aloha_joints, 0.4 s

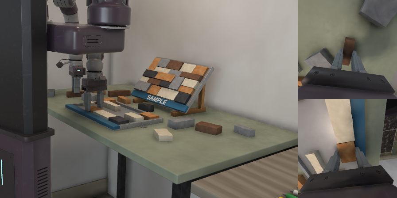R joints -50 74 5 101 7 1 -31, 286 85 34, 0 0 -100, -96 27 0, 48. L joints 26 72 22 59 0 27 -54, 475 389 35, 0 0 -100, 47 88 0, 28. Torso joints 902. Base. Camera -817 -956 413, 80 55 -22, 58 -82 5
[0.449, 1.260, 0.387, 1.028, 0.002, 0.468, -0.946, 0.30, -0.879, 1.284, 0.081, 1.766, 0.116, 0.010, -0.533, 0.51, 0.902, 0.000, 0.000, 0.000]

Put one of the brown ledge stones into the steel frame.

[0.449, 1.259, 0.388, 1.029, 0.002, 0.468, -0.945, 0.18, -0.886, 1.280, 0.088, 1.768, 0.122, 0.006, -0.533, 0.67, 0.902, 0.000, 0.000, 0.000]
